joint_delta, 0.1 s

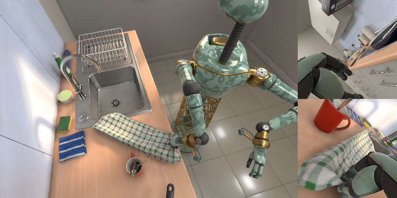R joints 118 -8 20 71 129 74 -41, 447 -165 969, 0 -1 -100, -6 -100 1, 0, tips 12 32 105, 18 42 105, 6 44 105. L joints 81 63 78 121 -3 51 -83, 493 181 1011, 57 -10 -82, -82 7 -57, 40, tips 13 -13 105, 18 -66 105, 4 -66 105. Torso joints 744. Camera 691 -212 1771, -54 -16 -83, -22 98 -4

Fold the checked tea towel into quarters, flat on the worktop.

R508503503500502508494500t505533482i496478488m499491495 L500499500499500500500501t500500500i500500500m500500500
